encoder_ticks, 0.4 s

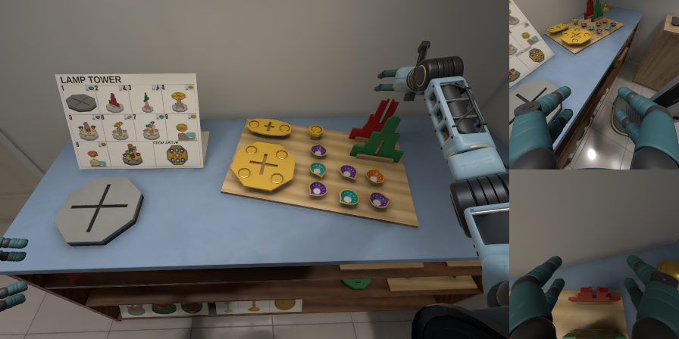R joints 44 46 -9 58 29 -51 102, 667 -621 1041, 73 -38 -57, -46 -89 0, 89, tips 19 -52 131, 19 53 131, -19 53 131, -19 -53 131. L joints -31 55 38 113 115 -86 19, 364 324 1019, 21 -79 -58, -96 -26 0, 64, tips 19 40 131, 19 -40 131, -19 -40 131, -19 40 131. Torso joints 739. Base. Head -15 49. Camera 128 -21 1435, 63 -17 -76, -27 -96 0
2554,2576,1946,2712,2383,1467,3212,89,19,-52,131,19,53,131,-19,53,131,-19,-53,131,1697,2669,2482,3334,3359,1072,2262,64,19,40,131,19,-40,131,-19,-40,131,-19,40,131,739,0,0,2048,1872,2609

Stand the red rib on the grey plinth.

2542,2570,1948,2703,2380,1486,3212,62,19,-38,131,19,35,132,-19,35,131,-19,-35,132,1697,2668,2482,3334,3359,1072,2262,64,19,41,131,19,-40,131,-19,-40,131,-19,40,131,739,0,0,2048,1872,2609
